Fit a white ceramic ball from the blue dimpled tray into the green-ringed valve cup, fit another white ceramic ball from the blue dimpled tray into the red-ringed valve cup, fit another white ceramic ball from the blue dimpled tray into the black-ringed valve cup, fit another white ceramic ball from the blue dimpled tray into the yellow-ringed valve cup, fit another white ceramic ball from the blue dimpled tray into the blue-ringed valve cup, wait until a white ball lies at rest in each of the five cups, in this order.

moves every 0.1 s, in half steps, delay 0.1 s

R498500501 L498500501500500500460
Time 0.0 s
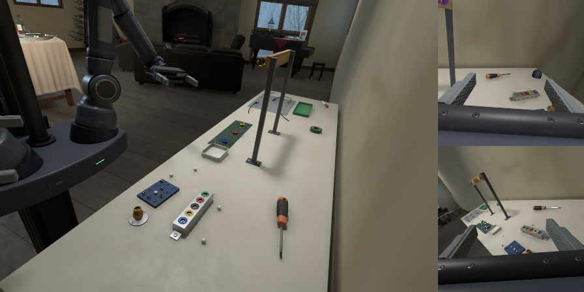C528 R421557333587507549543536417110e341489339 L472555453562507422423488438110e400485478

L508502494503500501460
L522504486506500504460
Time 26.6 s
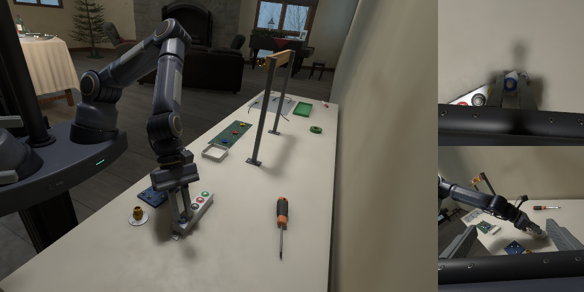C528 R421557333587507549543536417110e341489339 L487612356528586457416500446020e463518446

L461412547501500502540
L456414551503500501540
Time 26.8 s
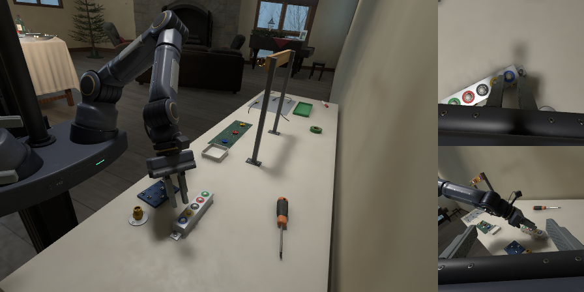C528 R421557333587507549543536417110e341489339 L483603360528586457416500446032e459511452

L462434544503500501540
L472456531503500501540
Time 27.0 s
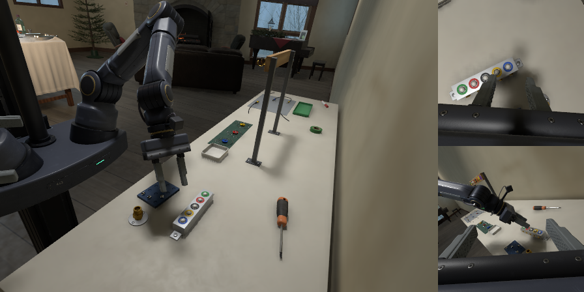C528 R421557333587507549543536417110e341489339 L479596365528586457416500446060e455506458

L484478518501500502540
L492490508501500502535
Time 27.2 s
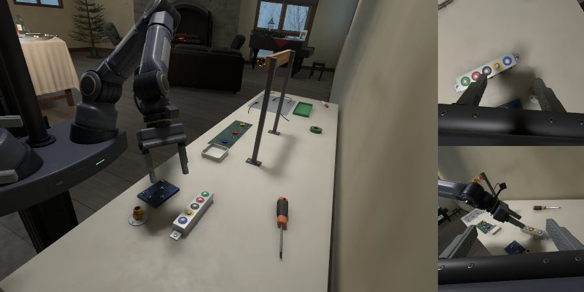C528 R421557333587507549543536417110e341489339 L477593367527586458416500446089e453505460

L497496503500500500500
hold
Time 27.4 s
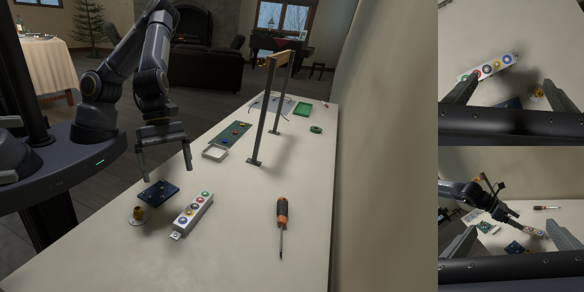C528 R421557333587507549543536417110e341489339 L477593367527587458416500446110e453505460

hold
hold
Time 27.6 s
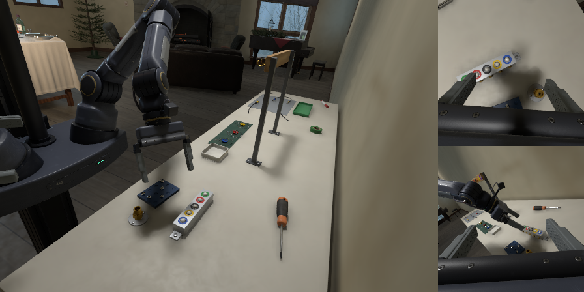C528 R421557333587507549543536417110e341489339 L477593367527587458416500446110e453505460

hold
hold
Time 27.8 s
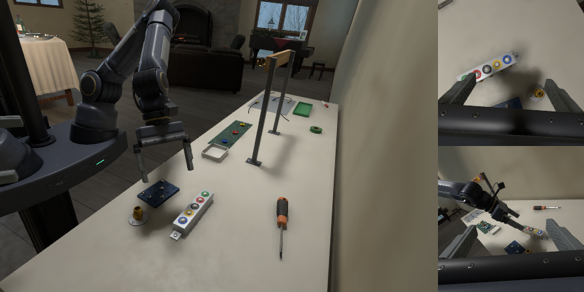C528 R421557333587507549543536417110e341489339 L477593367527587458416500446110e453505460

hold
hold
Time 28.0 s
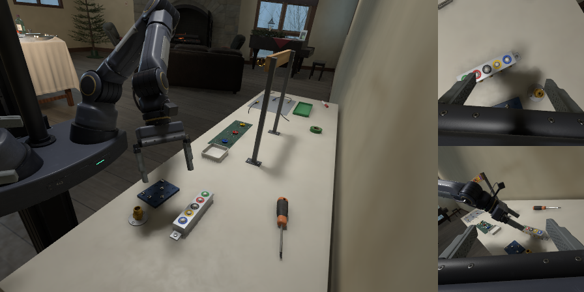C528 R421557333587507549543536417110e341489339 L477593367527587458416500446110e453505460

hold
hold
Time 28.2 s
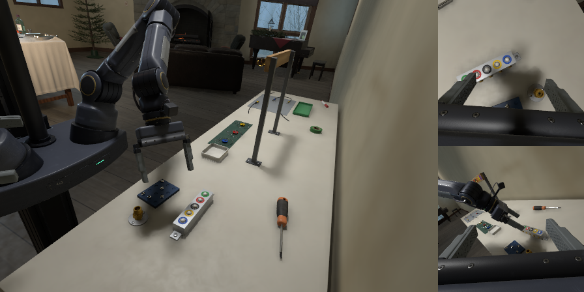C528 R421557333587507549543536417110e341489339 L477593367527587458416500446110e453505460

done
